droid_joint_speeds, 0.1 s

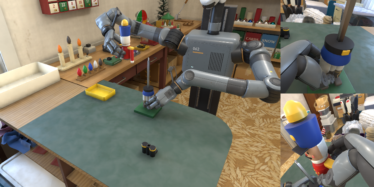R joints 133 127 -109 114 141 -61 29, 474 -330 293, -3 82 -58, 100 3 -1, 42, tips 16 17 124, 26 76 125, 6 76 125, -14 43 56. L joints 70 34 -64 105 -137 51 -77, 483 -198 47, -6 -70 -71, -100 9 0, 14, tips 17 -33 123, 25 -62 125, 6 -64 124, -13 -40 60. Torso joints 486. Camera 1259 127 604, -77 -38 -51, -43 90 -1

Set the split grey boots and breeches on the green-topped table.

[0.00, 0.00, 0.00, 0.00, 0.00, 0.00, 0.00, 0.71, 0.000, 0.000, 0.000, 0.000, 0.000, 0.000, 0.000, 0.000, 0.000, 0.000, 0.000, 0.000, 0.21, 0.08, 0.16, 0.04, 0.32, 0.16, -0.08, 1.00, 0.000, 0.000, 0.000, 0.000, 0.000, 0.000, 0.000, 0.000, 0.000, 0.000, -0.010, -0.008, 0.000]
